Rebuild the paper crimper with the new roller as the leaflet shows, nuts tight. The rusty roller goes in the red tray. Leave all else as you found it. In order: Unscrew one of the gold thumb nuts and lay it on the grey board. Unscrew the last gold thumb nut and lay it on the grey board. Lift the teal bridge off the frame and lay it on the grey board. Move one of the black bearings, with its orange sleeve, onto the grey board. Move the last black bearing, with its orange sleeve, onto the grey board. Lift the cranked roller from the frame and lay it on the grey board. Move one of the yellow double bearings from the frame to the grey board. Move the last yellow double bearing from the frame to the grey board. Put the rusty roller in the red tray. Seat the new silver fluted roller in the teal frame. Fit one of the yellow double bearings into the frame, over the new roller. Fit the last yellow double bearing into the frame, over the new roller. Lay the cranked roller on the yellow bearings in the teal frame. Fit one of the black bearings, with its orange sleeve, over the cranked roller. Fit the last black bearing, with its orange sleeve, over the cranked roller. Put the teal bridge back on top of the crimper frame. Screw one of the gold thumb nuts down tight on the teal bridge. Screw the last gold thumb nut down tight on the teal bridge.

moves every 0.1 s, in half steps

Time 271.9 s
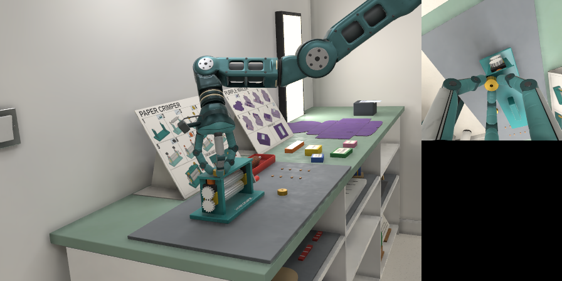C511 R504567513500600501494499600023t500480651i516509651m483510651e567505524

R500500500500610500500t500508497i490494496m511494495
R500500500500614500500t500509496i490494495m512493494
R500500500500614502500
R500500498500614502500
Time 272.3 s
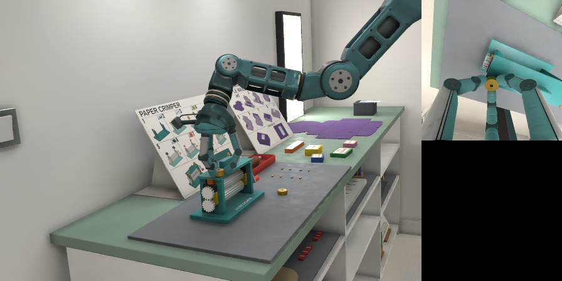C511 R504567513500600500568500574022t500480651i516509651m483510651e579519521

R500500498500614500500
R500500498500606500500t500506497i492495496m509494496
R500500498502570502500t500502499i497498499m503498499
R500498498502522502500t500499500i501500500m499500500
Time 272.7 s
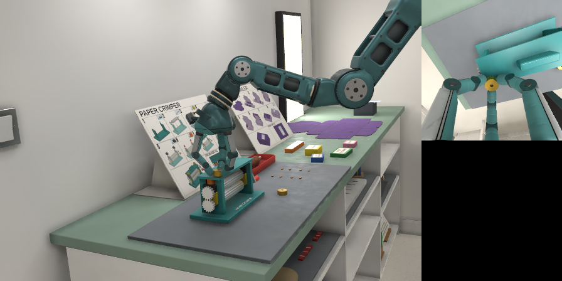C511 R504566513500600500598500521024t500479651i517510651m483510652e586524517

R500500500500460500500t500499500
R500500500500414498500
R500500500500390498500
R498500500500384500500
